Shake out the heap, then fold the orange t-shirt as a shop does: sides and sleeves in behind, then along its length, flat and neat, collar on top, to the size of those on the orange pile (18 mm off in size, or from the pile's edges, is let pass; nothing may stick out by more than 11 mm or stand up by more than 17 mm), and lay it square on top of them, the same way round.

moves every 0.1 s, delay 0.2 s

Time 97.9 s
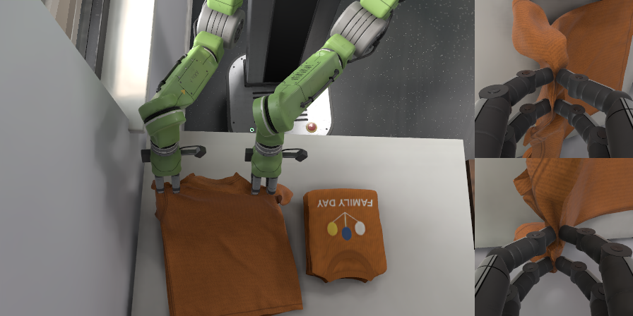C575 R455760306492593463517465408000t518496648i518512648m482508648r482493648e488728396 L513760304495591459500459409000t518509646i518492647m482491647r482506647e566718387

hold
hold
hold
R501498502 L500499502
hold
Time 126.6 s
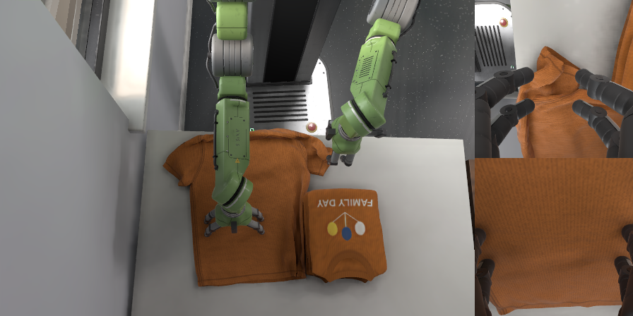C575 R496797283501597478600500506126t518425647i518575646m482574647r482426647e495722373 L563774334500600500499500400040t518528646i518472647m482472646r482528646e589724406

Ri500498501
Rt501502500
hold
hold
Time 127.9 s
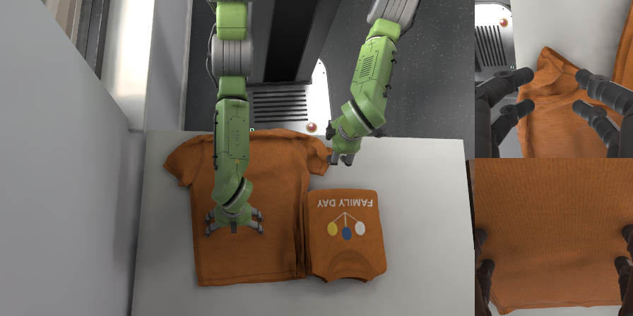C575 R496797283501598478600500506126t518426647i518575646m482574647r482426647e495722373 L564774334500600500499500400040t518528646i518472647m482472646r482528646e589724406

R491501495499503500500
R491500496500503500500
R491500496500503500500i500496501
R491500495500503500500t501500500
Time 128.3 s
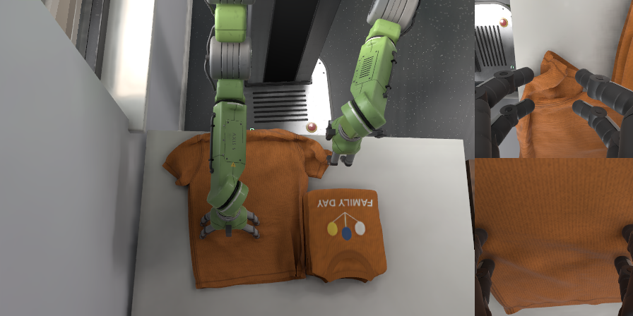C575 R492797280500597478600500501126t518426647i518575646m482574647r482426647e494721370 L563774334500600500499500400040t518528646i518472647m482472646r482528646e589724406

R492500495500503500500t501500499
R492500495
R492500496499502500500t500499499
R491499495499503500500i500498501
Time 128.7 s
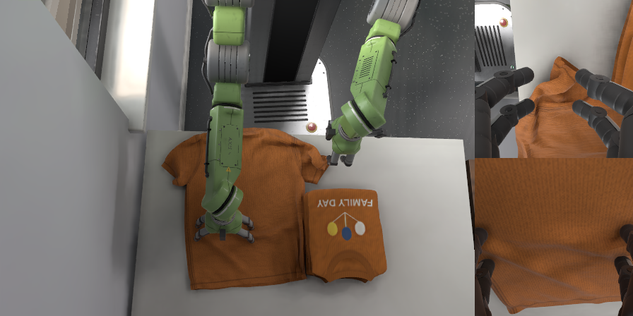C575 R489797278499598478600500497126t519427647i518573647m482574647r482426647e493719368 L563774333500600500499500400040t518528646i518472647m482472646r482528646e589724406

R491499495499503500500
R491500495500503500500i500499501
R492499495500503500500
R492499495500503500500
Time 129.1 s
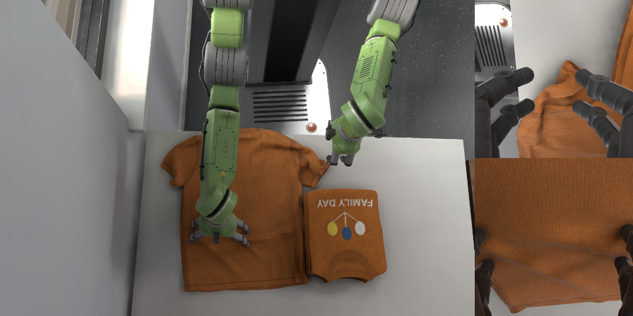C575 R485797276499598478600500493126t519426646i518573647m482574647r482426647e491718365 L563774334500600500499500400040t518528646i518472647m482472646r482528646e589724406

R492499495t500500501
R492499495499502500500
R492500496499503500500
R493500496500503500500
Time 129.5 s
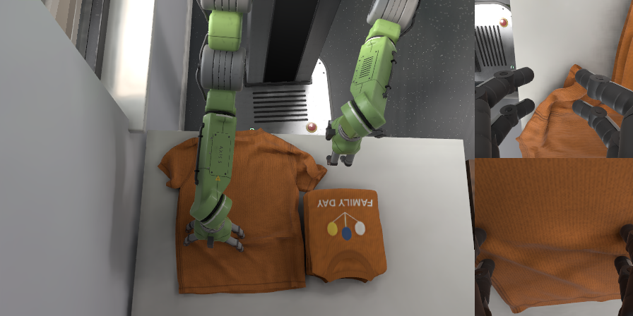C575 R482797274498598478600500491126t519426646i518574647m482574647r482426647e490716362 L563774333500600500499500400040t518528646i518472647m482472646r482528646e589724406

R494500497500502500500t499500500
hold
R499500500
hold
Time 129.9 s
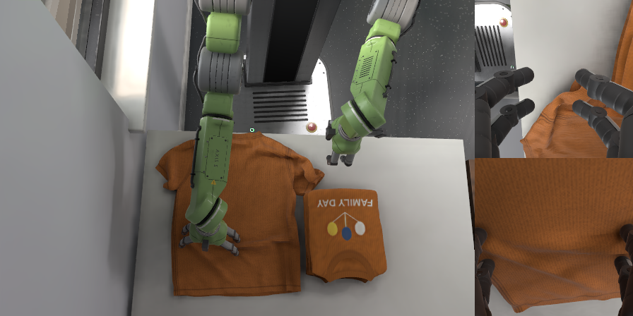C575 R479797272497597478599500487126t518426647i518573647m482574647r482426647e489714360 L563774334500600500499500400040t518528646i518472647m482472646r482528646e589724406

Ri500499500
Ri500499500
Rt501501500i500500499 L499500499500501500500
Ri500501500 L496501496500504500500
L492503492500508500500
L489505489500511500500
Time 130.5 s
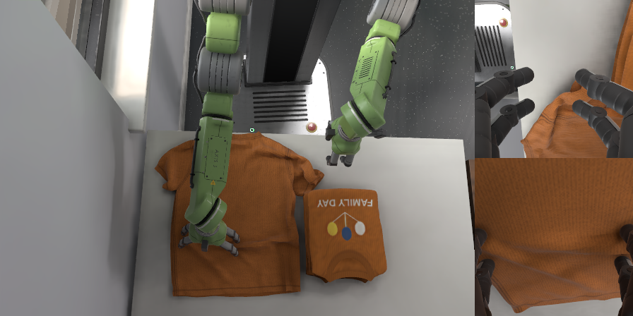C575 R479797272497597478599500487126t518426647i518573646m482574647r482426647e489714359 L563774333500600500498500400040t518528646i518472647m482472646r482528646e589724405

L488505486500512500500
L487505485500513500500
L488505487500512500500
L491504490499509500500
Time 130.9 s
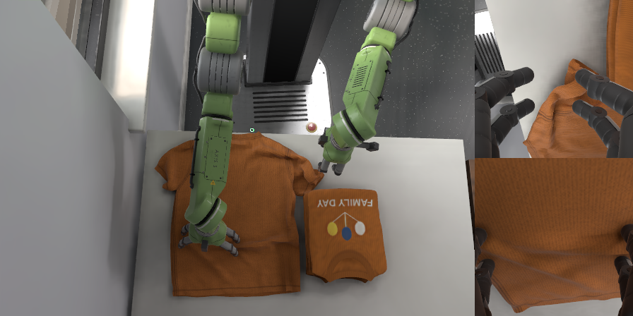C575 R479797271497597478599500487126t519426647i518574647m482574647r482426647e489714360 L559776328500600501483501402040t518528646i518472647m482472646r482528646e586723400

L495502494499505501500
Rt500501500i500499500
L500499501500501500500
hold
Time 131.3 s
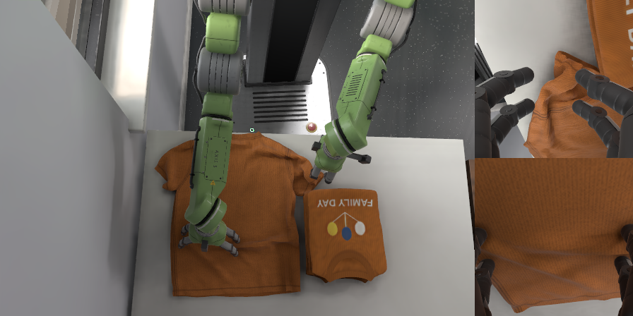C575 R479797271497597478599500487126t519426647i518574647m482574647r482426647e489714360 L555778324500600500472500404040t518528646i518472647m482472646r482528646e584722395

hold
L500504500500498500500t500495500i500505500m500505500r500495500
L499508500500497500500
L498513500500496500500
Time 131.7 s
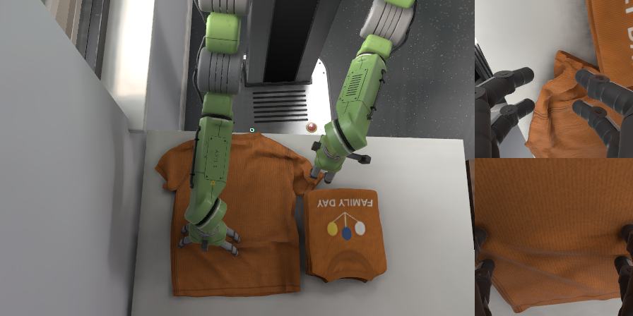C575 R479797272497597478599500487126t519426646i518574647m482574647r482426647e489714360 L555778324500600500471500404040t518528646i518472647m482472646r482528646e584722395

L497516500499495501500i500503500m500503500r500497500
L497518500499494501500t500492498i500511497m500511497r500489497
L496518500499494500500t500499500i500502500m500502500r500498500
Rt499500500 L496518500500494500500t500494499i500509498m500509498r500491498
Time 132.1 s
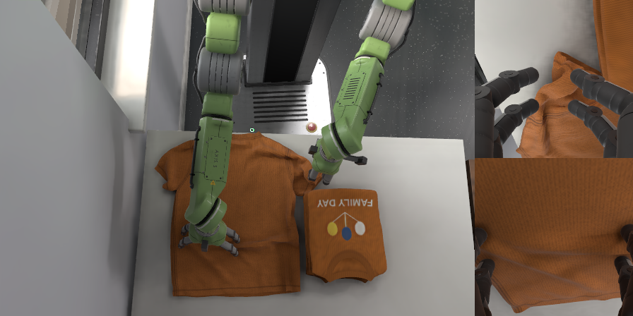C575 R479797271497597478599500487126t519426646i518574646m482574647r482426647e489714360 L554784323500600500477500403030t518523646i518478646m482477646r482523646e583723395

L496518500500494500500t500503501i500495501m500496501r500504501
L498515500500495500500i500496501m500496501r500503501
Rt500500501 L499510500499497500500
L499505500499498501500m500497501r500503501
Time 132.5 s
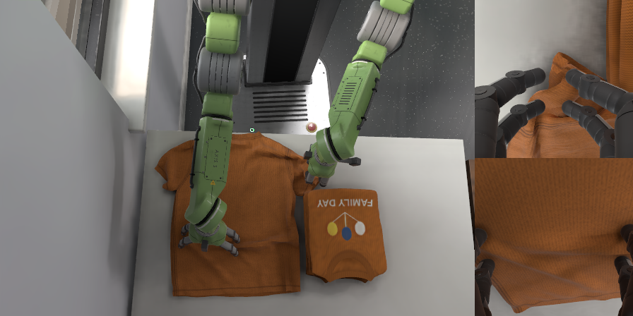C575 R479797272497597478599500487126t518426646i518574646m482574647r482426647e489714360 L552791323500600501486501401021t518520646i518483645m482482645r482518645e583724394

hold
hold
L501499501
Rt501501500
L501501501
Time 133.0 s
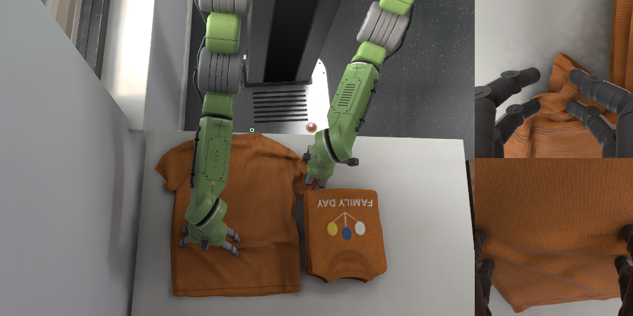C575 R479797272497597478599500487126t518426647i518574647m482574647r482426647e489714360 L552794323500600500488500401027t518522646i518479646m482478647r482522646e582725394

L501503501
Rt500500499 L500504501
L500504500
L500504500
Ri500500501 L501504501
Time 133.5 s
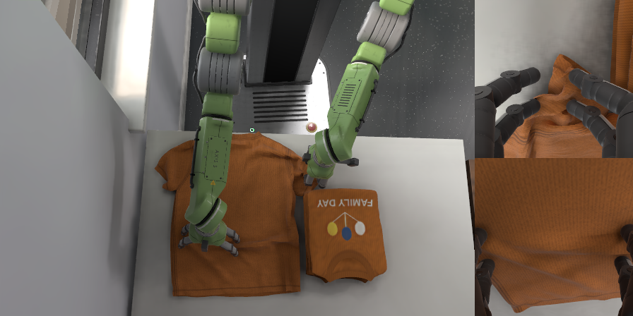C575 R479797271497597478599500487126t518426647i518574647m482574647r482426647e489714360 L552795323500600500488500401027t518522646i518479646m482478647r482522646e583725394

L501504501
Rt501501501 L501504502
L500504501
Ri500500499 L500505501
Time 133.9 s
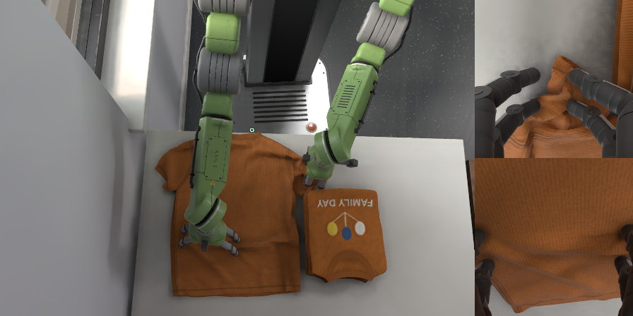C575 R479797272497597478599500487126t518426646i518574647m482574647r482426647e489714360 L552796322500600500488500401027t518522646i518479646m482478647r482522646e582725393

L501505501
L501499501
R500499500
Rt499500500 Lr500501501
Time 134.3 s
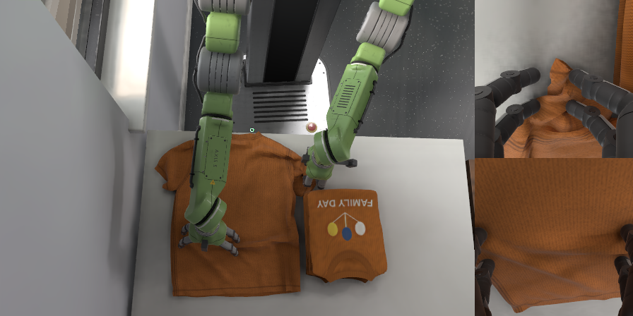C575 R479797272497597478599500487126t519426647i518574647m482574647r482426647e489714359 L552797322499600499488499401027t518522646i518479646m482478647r482521646e582725394

hold
hold
hold
Lt500492500i500507500
Lt500482495i500513496
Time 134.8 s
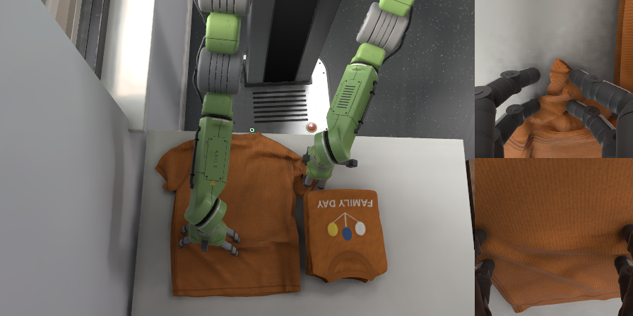C575 R479796271497597478599500487126t518426647i518574646m482574647r482426647e489714360 L552797322499600500488500401027t518522646i518479646m482478647r482522647e582725393

Lt500481494
Lt500481492i500513495
Lt500484493i500512494
Li500512494
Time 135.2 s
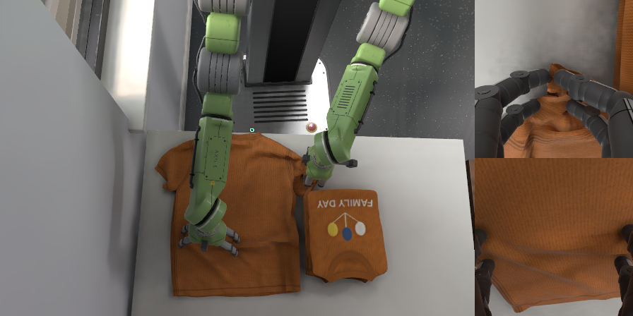C575 R479796271497597478599500487126t518426647i518574646m482574647r482426647e489714360 L552797322499600500488500401000t518505642i518490643m482478647r482521647e582725393

hold
Li500512494
Rt501500500
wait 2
L500497502
L500493502
L499488503500500499500
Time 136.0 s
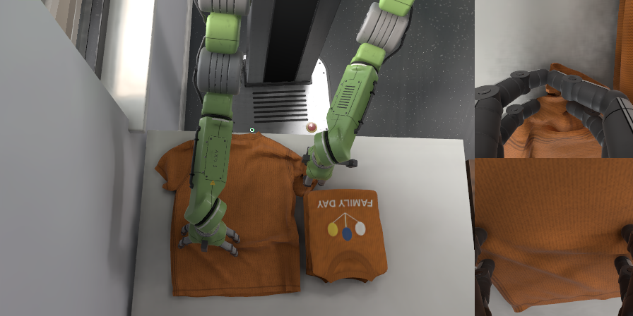C575 R479796271497597478599500487126t519426647i518574646m482574647r482426647e489714360 L552797322499600500488500401000t518500641i518489643m482478647r482521647e582725393

L498485504
Rt499499500 L498484505i500512494
L499485505
L499489503
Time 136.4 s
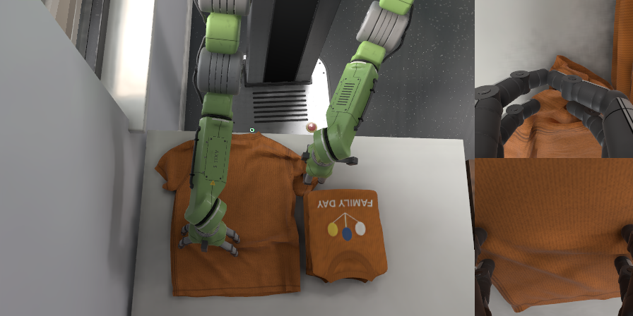C575 R479796271497597478599500487126t519426647i518574646m482574647r482426647e489714360 L551793323500600500488500401000t518500641i518489643m482478647r482522647e582725394

hold
hold
L504500500500498500500t500499499i500500501m500505500r500495499
L507500500500495500500t500522506i500488504m500499500r500500499
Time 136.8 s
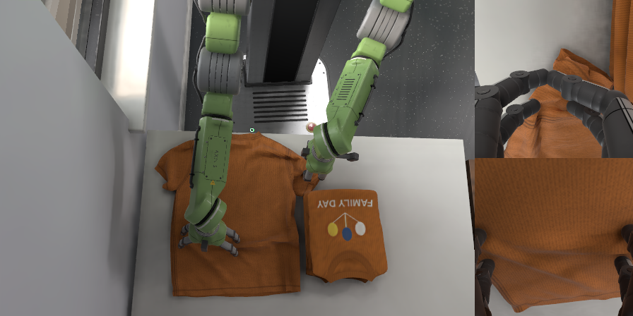C575 R479796271497597478599500487126t518425647i518574646m482574647r482426647e489714360 L551789325500600500488500401000t518499641i518489643m482478647r482522647e583724395

Rt500501500 L510500500500491500500m500499500r500501500
L512499499500489500500t500521505i500490502
L513500498500488500500t500509501
L511501498500488500500t500503500
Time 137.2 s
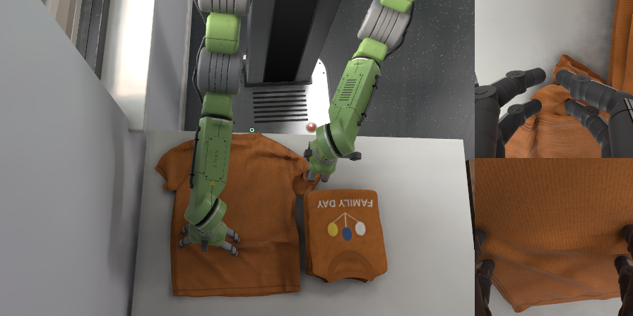C575 R479796271497597478599500487126t518426647i518574646m482574647r482426647e489714360 L553789324500600500495500400017t518514645i518481646m482479647r482521646e583725395

L509502499500489500500i500500499
Rt501500500 L508503499500490500500i500501500
L507506499500492500500
L506509499500494500500
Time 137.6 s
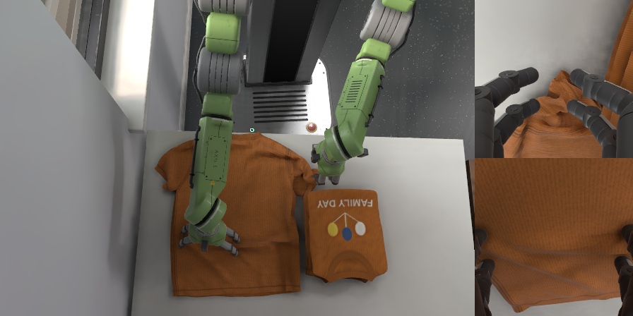C575 R479797271497597478599500487126t518426647i518574646m482574647r482426647e489714360 L557789323500600500512500401030t518523647i518477646m482478647r482522647e585725396

L504509500499495500500
L503507500
L501504501500498500500
hold
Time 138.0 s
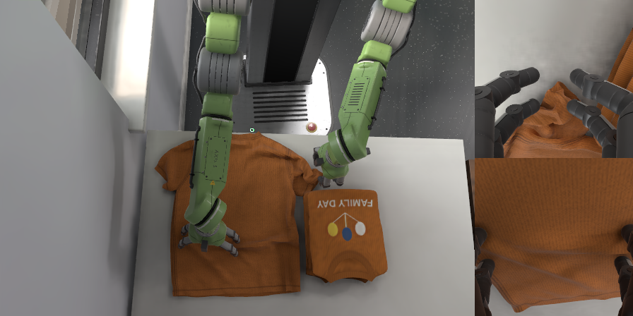C575 R479796271497597478599500487126t519426647i518574646m482574647r482426647e489714360 L560793323500600500522500402029t518523647i518478647m482478647r482522647e585726396

hold
Rt499500500
hold
L501501501
L501503501
L501504501
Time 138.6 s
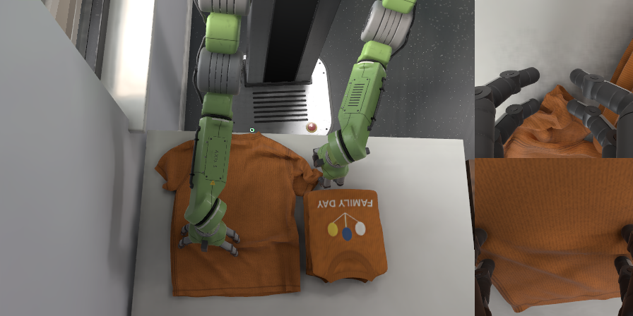C575 R479796271497597478599500487126t518426647i518574646m482574647r482426647e489714360 L560794323500600500523500403029t518523647i518478647m482478647r482522647e585726396

L500503501
L500503501
L500504500
L501504501
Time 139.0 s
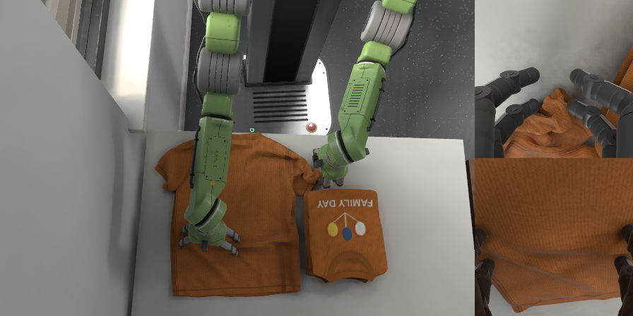C575 R479797271497597478599500487126t518426647i518574646m482574647r482426647e489714360 L560796323500600500523500403029t518523647i518478647m482478647r482522647e585726395

Rt501500500 L501503501
L501503501
Rt501501500 L500504500
L500499501
